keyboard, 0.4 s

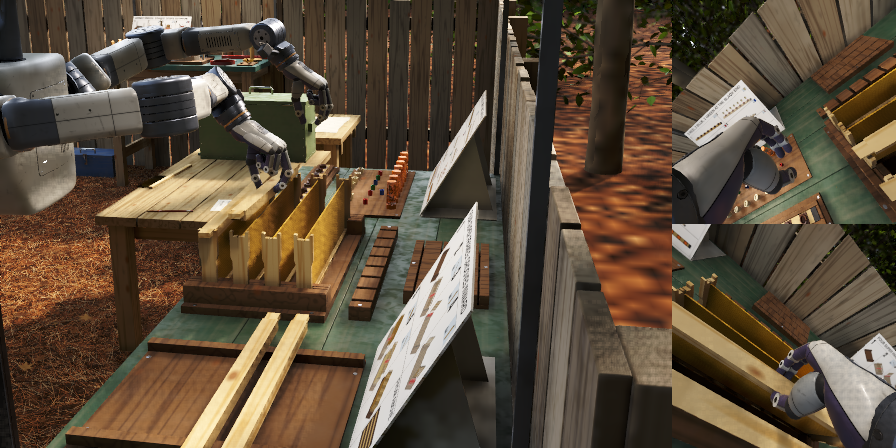R -139 437 1631, 0 100 -4, 99 -1 -17, 22, tips 16 28 124, 24 65 125, 6 65 125, -10 43 56, -21 39 53. L -62 359 1956, 0 100 1, -98 0 18, 21, tips 15 -29 125, 24 -65 125, 7 -65 125, -10 -40 65, -21 -39 60. Base. Camera 603, 0 30 95, 100 0 0

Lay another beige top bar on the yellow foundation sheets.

R> d1 f15 w3 i2 x15 L> x1
